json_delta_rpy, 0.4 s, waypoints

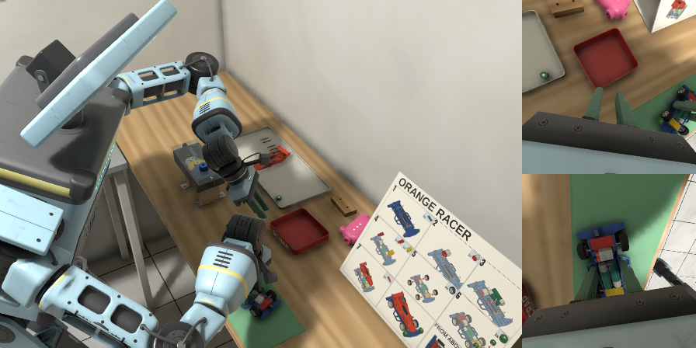R 457 -64 22, 1 0 -100, -63 -78 -1, 39. L 486 157 89, 50 -10 -86, -15 -99 3, 24. Base. Camera 517 -883 1039, -3 78 -62, 100 2 -2

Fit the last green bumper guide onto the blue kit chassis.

{"right": {"position": {"x": -0.6, "y": -1.2, "z": -3.2}, "rotation": {"roll": -0.2, "pitch": -0.4, "yaw": 0.2}, "grip": 0.27}, "left": {"position": {"x": 17.6, "y": 69.7, "z": -8.9}, "rotation": {"roll": 2.6, "pitch": -3.8, "yaw": 31.2}}}
